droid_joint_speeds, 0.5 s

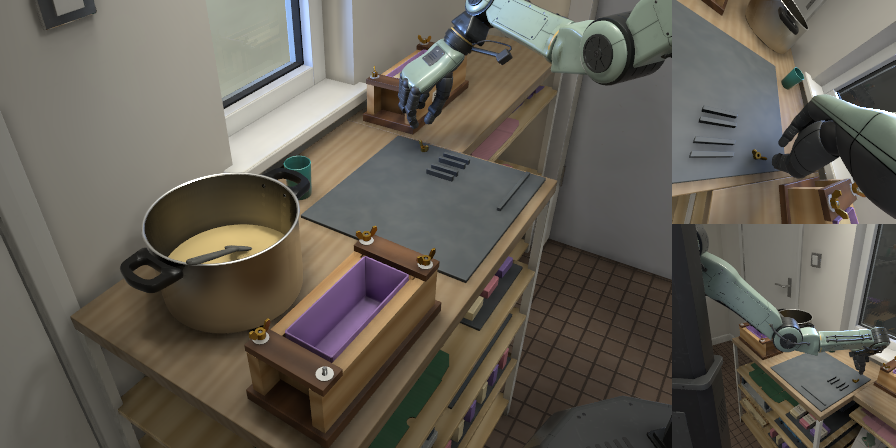R joints 80 40 52 37 -82 -95, 320 -625 83, 3 -19 -98, 99 17 0, 6, tips 19 38 149, 21 74 150, 7 52 89, -13 48 79. Torso joints 682. Base. Camera 757 498 703, -17 -78 -60, -97 24 -4

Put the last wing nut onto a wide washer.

[0.01, 0.05, -0.17, 0.02, 0.08, -0.10, 0.96, 0.000, 0.000, 0.000, 0.000, 0.000, 0.000, 0.000, 0.000, 0.000, 0.000, 0.000, 0.000, 0.000, 0.000, 0.000, 0.000]
